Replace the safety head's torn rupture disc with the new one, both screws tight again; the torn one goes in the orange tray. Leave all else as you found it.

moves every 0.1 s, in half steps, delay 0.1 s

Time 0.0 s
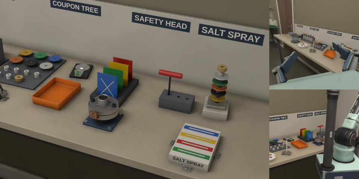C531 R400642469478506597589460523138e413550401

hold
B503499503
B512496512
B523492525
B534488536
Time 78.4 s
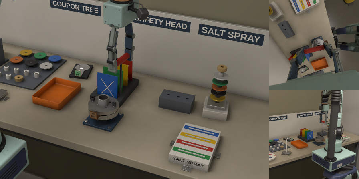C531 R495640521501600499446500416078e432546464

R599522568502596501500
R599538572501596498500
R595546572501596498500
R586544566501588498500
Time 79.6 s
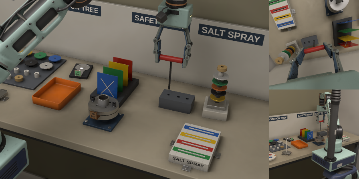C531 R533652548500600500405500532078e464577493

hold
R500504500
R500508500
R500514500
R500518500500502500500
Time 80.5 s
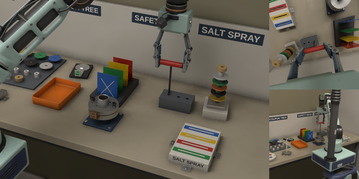C531 R533657548500600500406500533078e465578493

R500508500
R500504500
hold
R500500500
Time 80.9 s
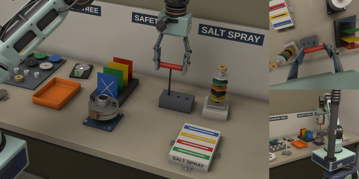C531 R533659548500600500406500533078e465578493

hold
hold
R500504500
R500508500
R500514500
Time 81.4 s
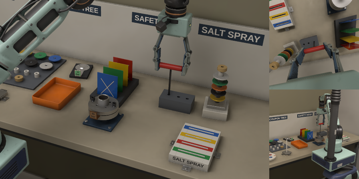C531 R533660548500600500406500533078e465578494

R500520500
R500522500
R500520500
R500516500
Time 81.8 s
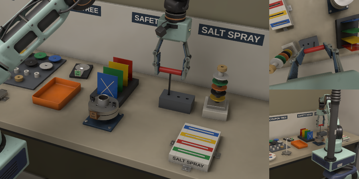C531 R533664548500600500406500533078e465579494

R500512500
R500508500
hold
hold
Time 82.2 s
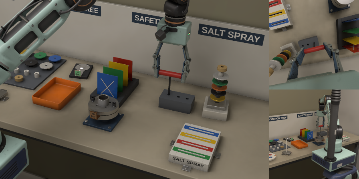C531 R533666548500600500406500533078e466580494

R500502500500500500527
hold
R500500500
hold
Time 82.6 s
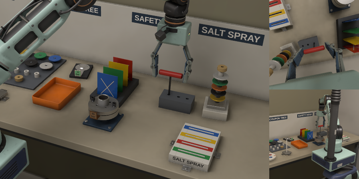C531 R533666548500600500406500533098e466580494

hold
hold
hold
hold
R500496500
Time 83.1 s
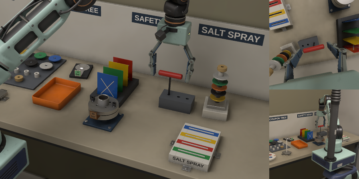C531 R533666548500600500406500533105e466580494

R500490500
R500478500
R498470499
R498462499500498500500
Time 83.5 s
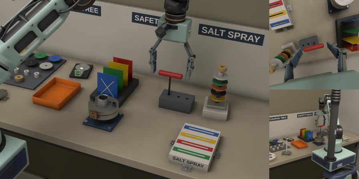C531 R533662548500600500406500533105e465579494

R495458497497494501500
R478464489493480503500
R458472481489464503500
R433484468480442502500e463452484
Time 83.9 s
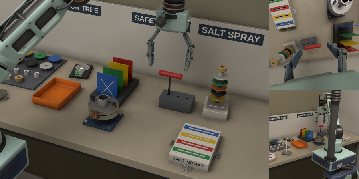C531 R529655546499600496403500522105e464577493

R413492459472424499500
R404498453470414496500
R396498451469408490500
R401502451471412487500
